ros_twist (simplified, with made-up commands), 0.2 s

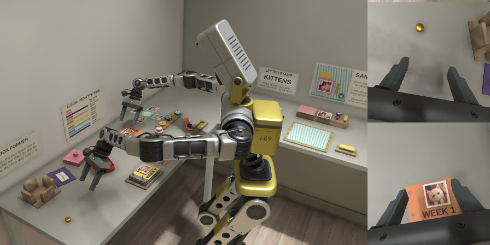R 599 -321 80, 21 54 -82, 93 -38 0, 74. L 622 221 102, 36 43 -83, 76 -65 0, 66. Base. Camera 142 1226 1007, 9 -86 -50, -99 -11 3

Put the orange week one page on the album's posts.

right_twist: {linear: {x: 0.010, y: -0.029, z: -0.031}, angular: {x: 0.00, y: 0.00, z: 0.00}}
right_gripper: {position: 0.074}
left_twist: {linear: {x: 0.000, y: 0.000, z: 0.000}, angular: {x: 0.00, y: 0.00, z: 0.00}}
left_gripper: {position: 0.066}
cmd_vel: {linear: {x: 0.000, y: 0.000}, angular: {z: 0.00}}
